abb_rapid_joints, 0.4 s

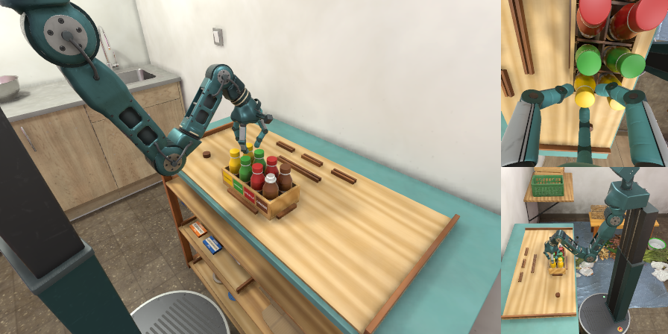R joints 15 16 122 -16 -100 -163, 453 -128 141, 0 0 -100, -77 64 0, 40, tips 0 -28 153, 24 14 152, -25 15 153. Torso joints 784. Base. Camera -151 -586 577, 66 49 -57, 58 -82 -4
MoveAbsJ [14.6,15.9,122.3,-16.2,-100.4,-163.1], vmax, fine, tool0;
g_MoveTo 40.4;
Set_thumb [0.0,-28.3,152.7];
Set_index [24.4,14.1,152.2];
Set_middle [-25.1,14.5,152.7];
Set_torso [784.0];
Set_base [0.0,0.0,0.0];

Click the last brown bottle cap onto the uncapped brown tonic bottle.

MoveAbsJ [13.0,17.8,124.1,-17.4,-104.2,-163.3], vmax, fine, tool0;
g_MoveTo 40.3;
Set_thumb [0.0,-28.3,152.8];
Set_index [25.3,14.0,152.2];
Set_middle [-24.8,14.7,152.8];
Set_base [-0.2,0.0,0.0];
